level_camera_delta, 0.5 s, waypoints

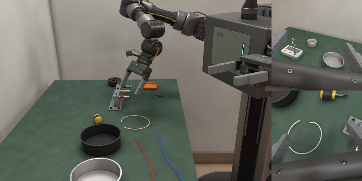R -44 496 1163, -50 79 -36, -58 0 82, 110. L 201 240 624, -97 7 -24, -23 13 97, 110. Base. Camera 1435, -1 40 92, 100 3 0

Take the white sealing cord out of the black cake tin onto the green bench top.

done
